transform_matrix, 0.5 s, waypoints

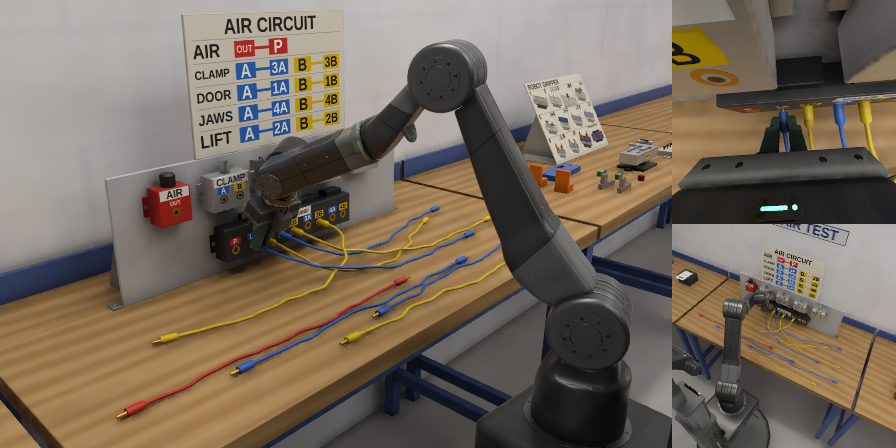R 700 188 70, 48 5 -87, 10 -99 0, 12. Base. Camera -362 846 555, 73 -59 -34, -64 -77 -1
matrix: 0.869 0.103 0.484 0.700 0.090 -0.995 0.048 0.188 0.486 0.002 -0.874 0.070; gripper: 0.012
base: 0.000 0.000 0.000

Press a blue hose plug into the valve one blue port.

matrix: 0.864 0.102 0.493 0.714 0.089 -0.995 0.049 0.189 0.495 0.001 -0.869 0.070; gripper: 0.000
